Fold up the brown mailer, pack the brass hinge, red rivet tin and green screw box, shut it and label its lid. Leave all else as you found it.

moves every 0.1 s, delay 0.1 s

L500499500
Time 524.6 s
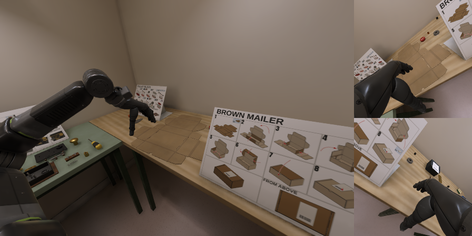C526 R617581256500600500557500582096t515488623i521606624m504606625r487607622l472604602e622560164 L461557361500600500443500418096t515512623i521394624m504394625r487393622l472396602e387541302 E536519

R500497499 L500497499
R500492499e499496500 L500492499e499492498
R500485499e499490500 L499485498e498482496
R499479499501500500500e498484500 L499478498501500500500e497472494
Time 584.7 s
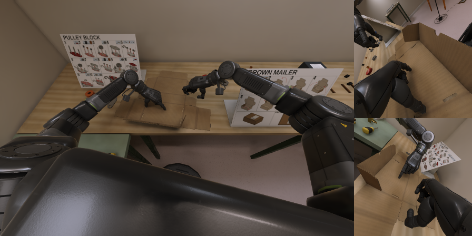C560 R524627362488599503405488528029t516517606i516577607m506544575r490540566l478539560e599572295 L470646357501600501402501519072t515513622i515396624m506456574r490460566l479461559e402597302 E514559

R503545503e487524497
R500522501e494511497 Lt498495500
R500504501e499501499
hold
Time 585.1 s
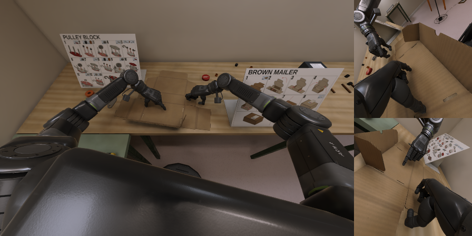C560 R527644364488599503405488528029t516517606i516577607m506544575r490540566l478539560e594581294 L470646357501600501402501519072t515513622i515396624m506456574r490460566l479461559e403596302 E514559

Lt497494501
hold
hold
hold
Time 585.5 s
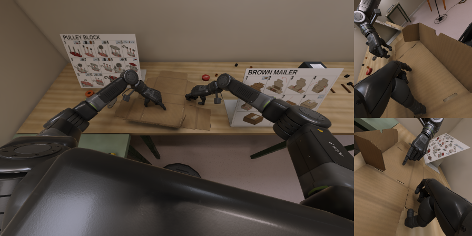C560 R527644364488599503405488528029t516517606i516577607m506544575r490540566l478539560e594581294 L470646357501600501402501519073t515514622i515396624m506456574r490460566l479461559e403597302 E514559

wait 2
Re499509496
Re496518493
Re493523491
Re491521492
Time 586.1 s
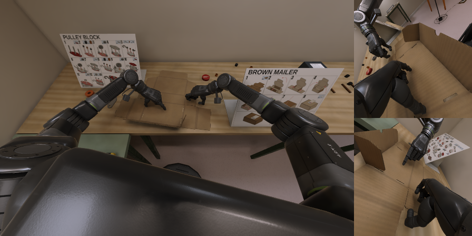C560 R527644364488599503405488528029t516517606i516577607m506544575r490540566l478539560e594584293 L470646357501600501402501519073t515514622i515396624m506456574r490460566l479461559e403596302 E514559

Re490521492
Re488521492
Re487520492
Re485519492
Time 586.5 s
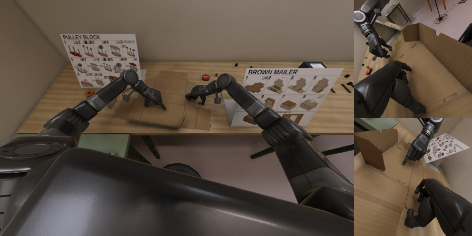C560 R527644364488599503405488528029t516517606i516577607m506544575r490540566l478539560e590593290 L470646357501600501402501519073t515514622i515396624m506456574r490460566l479461559e402596302 E514559

Re483519492
hold
Re493507497
R501499501
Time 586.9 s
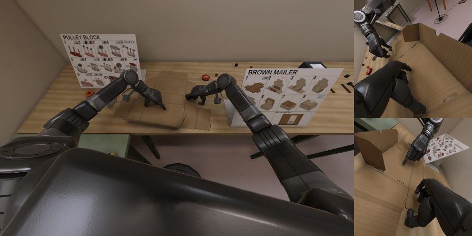C560 R527644364488599503405488528029t516517606i516577607m506544575r490540566l478539560e584600287 L470646357501600501402501519073t515514622i515396624m506456574r490460566l479461559e403597302 E514559

hold
hold
hold
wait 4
R499509507500499500500 L499514497
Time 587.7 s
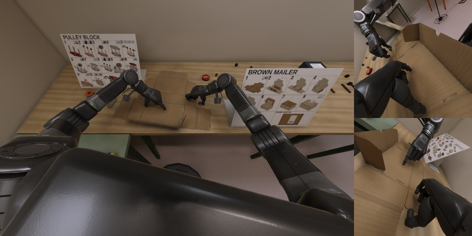C560 R527644364488599503405488528029t516517606i516577607m506544575r490540566l478539560e583600287 L470646357501600501402501519073t515514622i515396624m506456574r490460566l479461559e403596302 E514559

R497518512500497500500 L499517497
R496519510 L499518498
R497513505
R497507502
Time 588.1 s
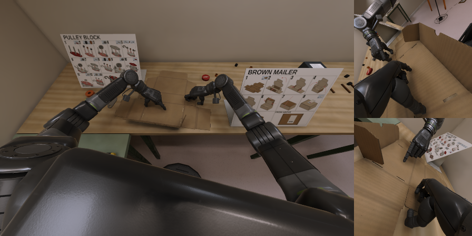C560 R527649368488599503404488526029t516517606i516577607m506544575r490540566l478539560e578599291 L470646357501600501402501519073t515514622i515396624m506456574r490460566l479461559e403597303 E514559

R497505501
R495505501t499499500
R494505502
R493505502
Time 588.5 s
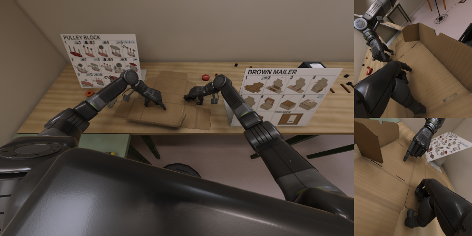C560 R525649369489599503404488526029t516517606i516577607m506544575r490540566l478539560e577599292 L470646358501600501402501519073t515514622i515396624m506456574r490460566l479461559e403597303 E514559

R493505502
R493505502
Li502512503
Rt500502500
